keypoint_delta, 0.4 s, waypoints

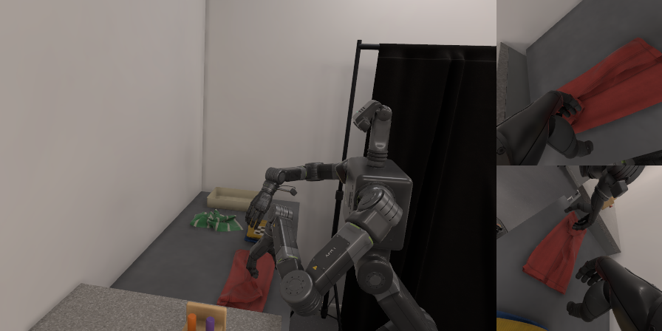R 71 622 1383, -29 95 12, -29 3 -96, 47, tips 15 16 124, 21 78 125, 4 78 125, -13 78 122, -27 80 109. L 103 683 1121, 34 94 -1, 94 -34 -3, 62, tips 15 -8 124, 21 -85 125, 4 -85 125, -13 -86 122, -28 -88 109. Base. Camera 760, 1 26 97, 100 -6 0

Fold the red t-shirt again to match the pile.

R522489490567515470573511477t500500500m500500500l500500500 L500500500504498500496502500t500500500i500500500m500500500r500500500l500500500
